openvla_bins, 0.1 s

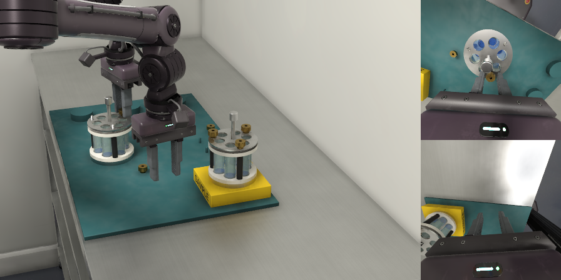R -86 59 1275, 0 90 44, -88 21 -43, 35. L -206 -73 1576, 0 90 44, -59 -36 72, 27. Base. Camera 748, 0 -90 -44

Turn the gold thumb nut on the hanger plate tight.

128 128 128 128 128 128 81 128 128 128 128 91 110 63 128 128 128
